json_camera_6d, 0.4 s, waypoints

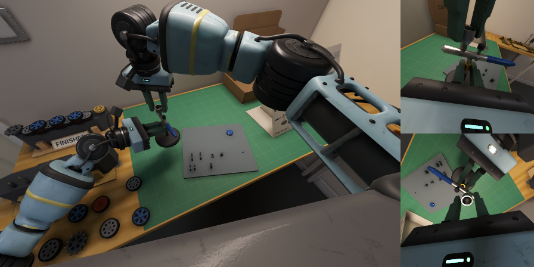R -130 -82 472, 0 64 77, -99 -9 8, 31. L -120 -26 518, 81 -28 52, 56 63 -53, 13. Base. Head -11 50. Camera 1344, 0 -64 -77
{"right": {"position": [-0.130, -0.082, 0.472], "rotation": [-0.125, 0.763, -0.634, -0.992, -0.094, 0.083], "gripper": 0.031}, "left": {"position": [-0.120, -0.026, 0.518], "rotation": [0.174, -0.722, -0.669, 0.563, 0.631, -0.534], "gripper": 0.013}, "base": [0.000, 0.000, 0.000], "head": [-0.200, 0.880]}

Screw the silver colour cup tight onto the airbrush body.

{"right": {"position": [-0.129, -0.082, 0.472], "rotation": [0.690, 0.556, -0.464, -0.724, 0.530, -0.441], "gripper": 0.031}, "left": {"position": [-0.120, -0.027, 0.516], "rotation": [0.165, -0.724, -0.670, 0.562, 0.627, -0.539], "gripper": 0.000}, "base": [0.000, 0.000, 0.001], "head": [-0.199, 0.879]}
